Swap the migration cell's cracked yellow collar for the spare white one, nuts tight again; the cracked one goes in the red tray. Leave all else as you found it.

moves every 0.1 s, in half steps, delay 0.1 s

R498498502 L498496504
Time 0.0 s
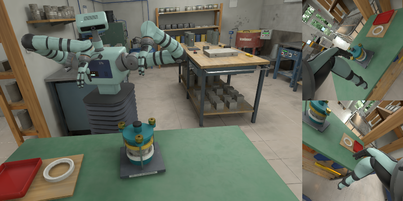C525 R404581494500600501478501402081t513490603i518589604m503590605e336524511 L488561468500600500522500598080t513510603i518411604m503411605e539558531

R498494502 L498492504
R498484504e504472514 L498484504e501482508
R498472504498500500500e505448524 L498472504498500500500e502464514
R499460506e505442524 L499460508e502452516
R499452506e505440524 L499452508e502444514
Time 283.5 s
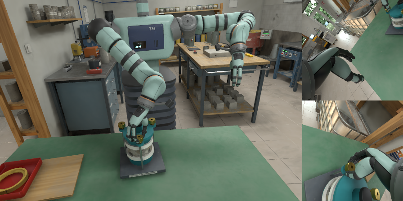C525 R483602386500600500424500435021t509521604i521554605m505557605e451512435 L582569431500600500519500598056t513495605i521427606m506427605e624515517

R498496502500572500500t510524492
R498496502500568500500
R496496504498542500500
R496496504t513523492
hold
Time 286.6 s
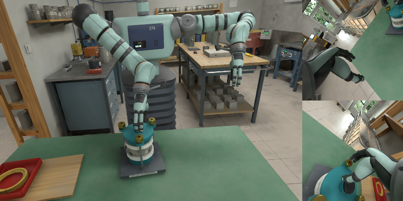C525 R487593397499600500493500400054t513506605i521573606m505573606e435499434 L582569432500600500519500598056t513495605i521427606m506427605e624514517

R510500535502394498500e432496504
R510498535502394498500e444494507
R510498535502392498500e464490506
R510498533500392498500e501476506
R510498531500394498500
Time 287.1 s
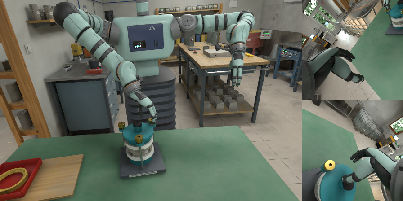C525 R490593407500600499582500443054t513506605i520573606m505573606e424495436 L582569432500600500519500598056t513495605i521427606m506427605e624514517

R510500531502394500500
R512498531502394502500
R512498531502398502500
R509498523502418500500e536522494
R504500516502442500500e515530492
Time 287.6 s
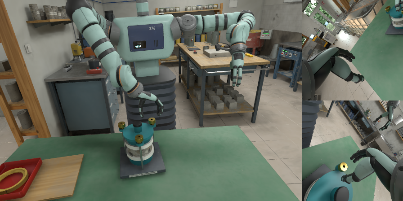C525 R494593415500600500594500534054t513506605i520573606m505573606e436494436 L583569431500600500519500598056t513495605i521427606m506427605e624514517

R499500508500468500500e507520495
R498500504500488500500e506512497
R500498502500496500500
hold
hold
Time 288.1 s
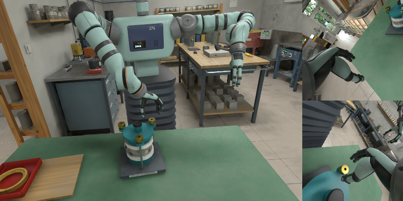C525 R494593416500600500587500549054t513506605i521573606m505573606e437497435 L582569432500600500519500598056t513495605i521427606m506427605e624514517

hold
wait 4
R496498502
hold
hold
R496514502t500503500i499499500m500497500
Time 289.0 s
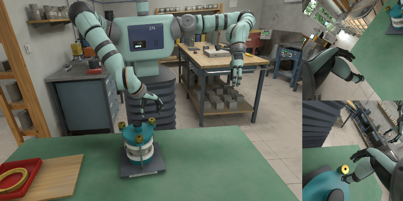C525 R494593416500600500588500548054t513506605i521573606m505573606e437497435 L582569432500600500519500598056t513495605i521427606m506427605e624514517

R496530502t500508500i499493500m500491500
R498532502t500512500i500489500m500488500
R498526502t500511500i500489500m500487500
R498514502t500510500i500488500m500489500
R496506502t500509500i500493500m500494500
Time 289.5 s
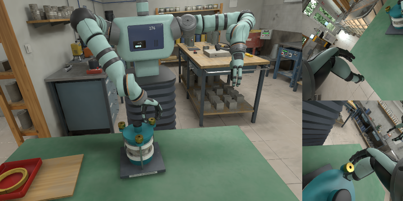C525 R494601416500600500588500548031t513517605i520562606m505559606e438503434 L582569431500600500519500598056t513495605i521427606m506427605e624514517

Rt500503500i500494500m500499500
Rt500505499i500496499m500495498
Rt502517494i499490497m499488495
Rt503529488i498485494m499483492
Rt504531487i498484494m499482492
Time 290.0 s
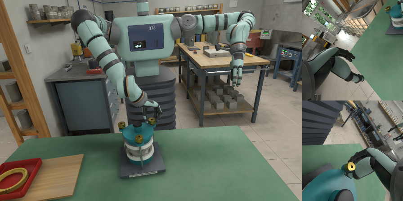C525 R494602416500600500588500548021t513522604i521555605m505556605e437504434 L582569432500600500519500598056t513495605i521427606m506427605e624514517

Rt503529489m500483493
Rt502522492i498488496m500486495
Rt502523492i497488496
Rt503525491i497487496m500485494
R496498502500502500500t502520494i497490497m500487496
R498498500500508500500t502521493i498489497m500487495
R496498500500518500500t503523492i498488496m500486494
R496498502500536500500t503525491i498487496m500485494
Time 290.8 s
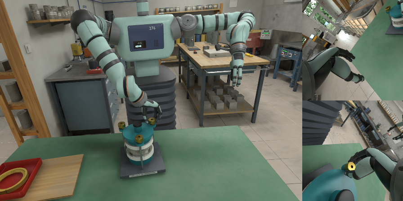C525 R494601416500600500590500544022t512522604i521555605m505556606e436503434 L582569432500600500519500598056t513495605i521427606m506427605e624514517

R498498502500558500500
R498498500498578498500t505524491
R498498500498592498500t506521493i498490497m499486495
R498498500500598500500t506516496i498493498m499489496
R498498498500600500500t508518495i497492498m498488496
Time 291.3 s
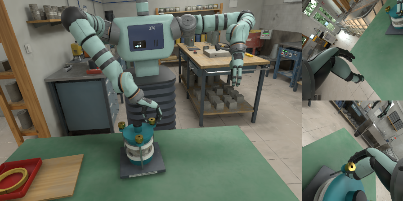C525 R494601416500600500597500478021t509521604i521554605m506557606e426502434 L582569432500600500519500598056t513495605i521427606m506427605e624514517

R496498498500596500500t509520494i497491497m498487495
R496498500498592500500t510522493m499486495e504536496
R496498498498588500500t510521494
R496498498498578500500t511521494
R494498501498548500500t509520494
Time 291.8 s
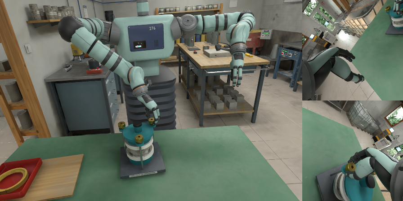C525 R495602416500600501551501414022t510521604i521554605m506557606e425509433 L583569432500600500519500598056t513495605i521427606m506427605e624515517

R492498501
hold
hold
R492498499498532502500t510519494i498492498m497485494e532498498
R492498499498564502500e554500498
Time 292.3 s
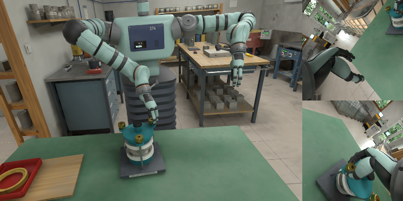C525 R495601416500600501533500406022t510521604i520554605m507558607e428511433 L583569431500600500519500598056t513495605i521427606m506427605e624515517

R494498501500574500500m498486494e563504501
R494498501500568500500t507517495
R494496503498542500500t506519494i498490497
R496498502498516502500
hold
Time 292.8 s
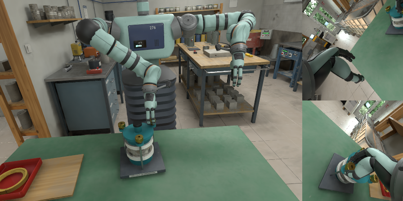C525 R495602416500600500478500402020t517522604i521554606m505557606e441512433 L583569431500600500519500598056t513495605i521427606m506427605e624514517

Rt502518494m500486494
Rt501514496i498493498m500489496
Rt500505499i499497499m500496499
Rt500499500i500501500m499500500
Rt500499500i500501500m500501500
Rt500498500i500501500m500501500
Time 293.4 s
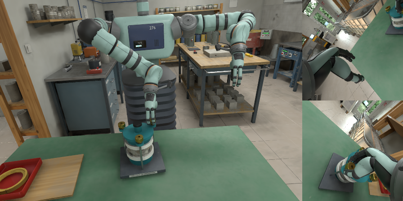C525 R495601416499600500477500403024t517521604i521556606m504559606e441512433 L582569432500600500519500598056t513495605i521427606m506427605e624514517

Rt500498500i499502500m500502500
Rt499495500i499506499m500505499
Rt498495500i499506499m500504499
Rt497497500i499505499m501502499
Ri499501500
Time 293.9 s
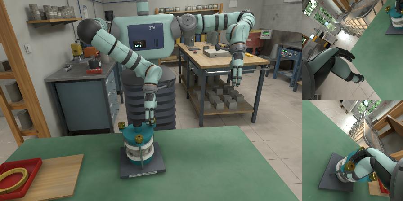C525 R494602416499600500477500403034t515516604i520563605m505563605e442512433 L582569432500600500519500598056t513495605i521427606m506427605e624514517

Rt498500500
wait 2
Rt499501500
R496496500500490498500
R496498500500454500500
R498498502500416500500
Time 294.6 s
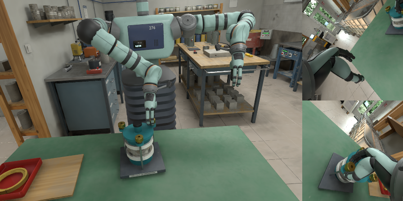C525 R494601416500600500485500401033t513517604i520563605m506563605e438512433 L582569432500600500519500598056t513495605i521427606m506427605e624514517

R496498502500400500500e423490499
R495498505502396498500
R496498504502396498500e446478506
R498496502500396500500
R498496502500394500500
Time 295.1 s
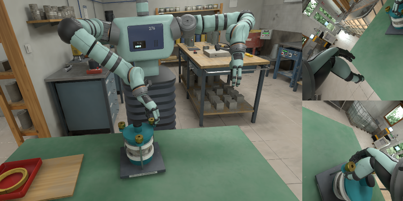C525 R494602416499600500564500424033t513517604i520563605m506563605e423509433 L582569432500600500519500598056t513495605i521427606m506427605e624514517

R498498502502402498500
R496494500502440498500
R496494500502480500500
hold
hold
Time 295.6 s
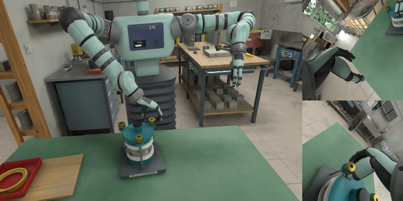C525 R494601416500600500598500480033t513517604i520563605m506563605e427501434 L583569431500600500519500598056t513495605i521427606m506427605e624514517

Rt500502500i500498500m500497500
Rt500504500i500496500m500495500
Rt500504500i500496500m500495500
Rt500504500i500496500m500495500
Rt500504500i500496500m499500500
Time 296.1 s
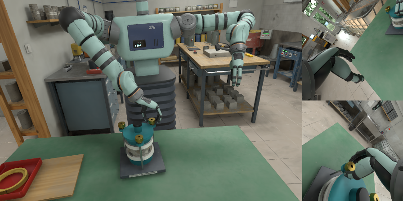C525 R494601416500600500598500480027t513520604i520559605m506559606e428501434 L582569432500600500519500598056t513495605i521427606m506427605e624514517

Rt500501500i501500500m500499500
Rt501513497i500495499m500493498
Rt502524492i499489497m500487495
hold
Rt502523492i498488497m499487495
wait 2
Rt503523492
R498498502500506500500
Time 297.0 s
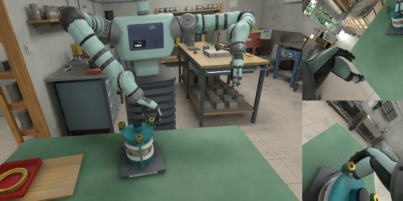C525 R494601416500600500598500480022t512522604i520557605m505557605e428501434 L582569432500600500519500598056t513495605i521427606m506427605e624514517

R498498502500518500500
R498498502500538500500t504526490i498488496m500486494
R498498500500558500500t506529488i498486495m500484493e472528499
R498498500498576500500t508532486i497485495m499483493e476536499
R498498500498590500500t510532486
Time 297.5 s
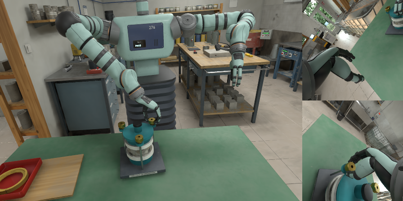C525 R494602417500600501580501441021t508523604i521555605m507558605e422506434 L582569432500600500519500598056t513495605i521427606m506427605e624514517

R496498496498594500500t511531486m498481492e517536494
R496498496498588498500t514529488i498489496m498481492
R494496497498556500500t516527490i498490497m498483493
R494496499t518524491i498491497m498485494
Rt518522492i497492497m499487495
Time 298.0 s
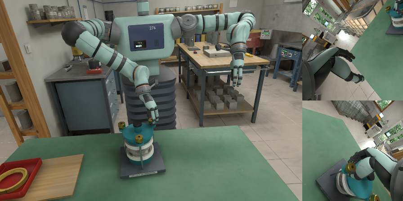C525 R495602416500600501533501406020t504524603i521554605m505558606e426513433 L583569432500600500519500598056t513495605i521427606m506427605e624515517

Rt519520494i497494498m500488496
Rt514515497i498495499m499490497
Rt503505499i499498499m500496499
Rt497500500i500499500m500501500
Rt496500499i500499499m500502500
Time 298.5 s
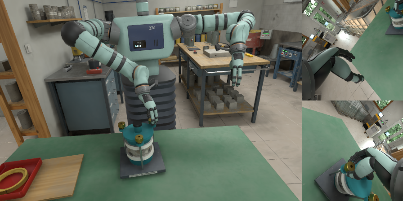C525 R494601416500600500533500406023t506521604i522556605m505558606e427513433 L582569431500600500519500598056t513495605i521427606m506427605e624514517

Rt498499499i500500499m500503500
Rt499499499i500501499m500503499
R496498502t501494500i500505501m500505500
Rt505489501i500512501m500510500
Rt506486501i499515501m500513500
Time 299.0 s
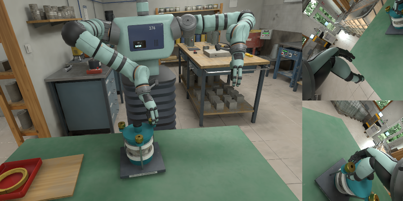C525 R494601416500600500533500405035t506516604i522562605m505565606e427513433 L582569432500600500519500598056t513495605i521427606m506427605e624514517

Rt506490501i499511500m500508500
hold
Rt502498500i499501500
Ri499500500
Rt501500500
R498494502
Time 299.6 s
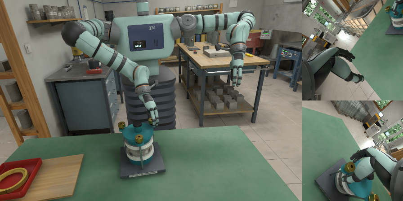C525 R494602416499600500533500405054t512506604i520572605m505573606e427513433 L582569432500600500519500598056t513495605i521427606m506427605e624514517

R496478502500498500500
R494462501500488500500e488464503
R480460498500460500500e457458509
R459468497500430500500e427456517
R443480495502410500500e426454523
